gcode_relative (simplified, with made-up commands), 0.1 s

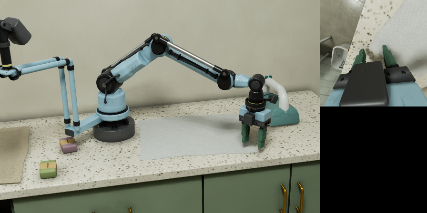R 508 130 37, -3 1 -100, -99 10 3, 52. Camera 1200 -1375 844, -54 75 -38, 82 57 -4

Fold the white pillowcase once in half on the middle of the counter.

G91 G1 X-0.2 Y-0.6 Z-5.4 A-0.1 B-0.5 C0.5 S51.5
